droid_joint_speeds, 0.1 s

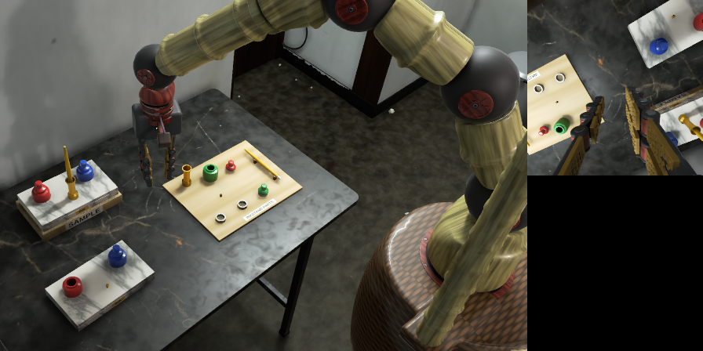R joints -30 30 25 76 1 48 50, 603 338 958, 0 1 -100, 35 94 1, 31. Torso joints 266. Base. Camera -181 818 1899, 49 -50 -71, -63 -77 11

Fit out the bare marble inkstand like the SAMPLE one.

[0.36, -0.15, 0.08, 0.18, 0.03, -0.15, -0.33, 0.76, 0.000, 0.000, 0.000, 0.00]
